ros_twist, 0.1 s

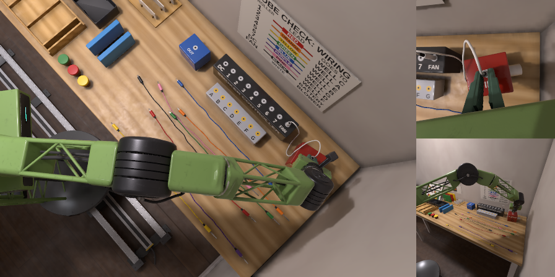R 1161 -156 109, 33 40 -86, 77 -64 0, 11. Camera 826 -223 1188, -1 17 -99, 99 -14 -3

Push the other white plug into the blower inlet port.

twist: {linear: {x: 0.001, y: 0.002, z: -0.044}, angular: {x: 0.00, y: 0.00, z: 0.00}}
gripper: {position: 0.000}
